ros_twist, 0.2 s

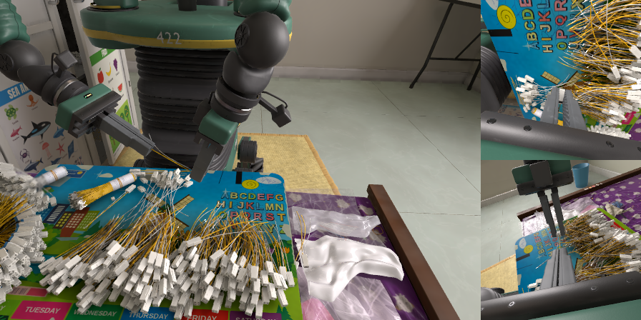R 459 20 180, 13 84 -52, 99 -15 -1, 0. L 474 126 145, -6 -39 -92, 99 -17 0, 10. Camera 920 247 474, -83 -9 -55, -12 99 2

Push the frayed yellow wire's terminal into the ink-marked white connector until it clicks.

right_twist: {linear: {x: -0.001, y: 0.012, z: -0.006}, angular: {x: 0.01, y: 0.00, z: 0.04}}
right_gripper: {position: 0.000}
left_twist: {linear: {x: 0.000, y: 0.000, z: 0.000}, angular: {x: 0.00, y: 0.00, z: 0.00}}
left_gripper: {position: 0.000}
